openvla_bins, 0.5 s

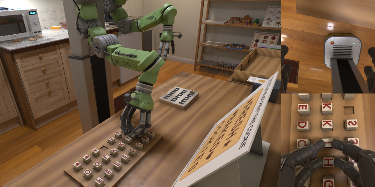R -30 138 706, -27 96 7, -80 -26 54, 9, tips 18 -12 147, 18 13 147, -18 17 147, -18 -17 147. L 164 -244 1253, 2 89 46, -46 41 -78, 126, tips 18 74 147, 18 -74 147, -18 -74 147, -18 74 147. Base. Camera 486, -2 -89 -46

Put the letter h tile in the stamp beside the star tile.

128 128 128 128 128 128 0 128 132 127 128 123 126 128 124 128 128 133 126 128 128 128 128 128 128 255 128 128 128 128 128 128 128 128 128 128 128 128 128 128 128
